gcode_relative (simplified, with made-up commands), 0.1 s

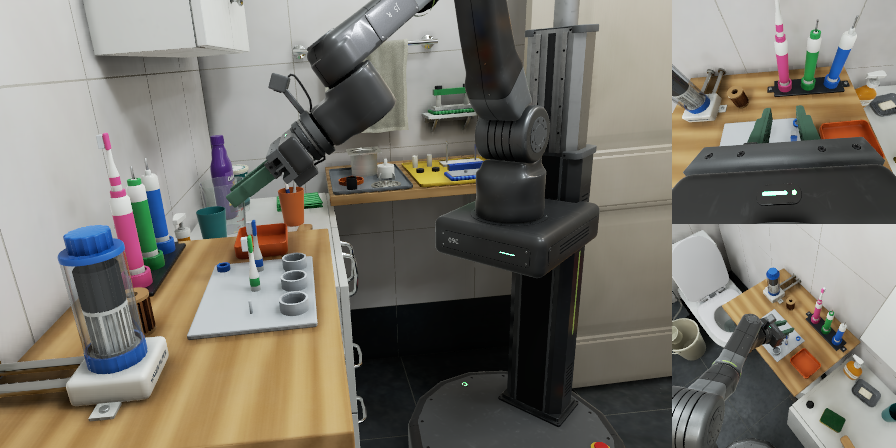R 683 -97 137, 65 -54 -54, -64 -77 0, 34. Camera 1050 515 313, -64 -70 -32, -72 69 -7

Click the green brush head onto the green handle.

G91 G1 X-2.8 Y18.2 Z-13.4 A-0.2 B-0.3 C0.0 S34.3
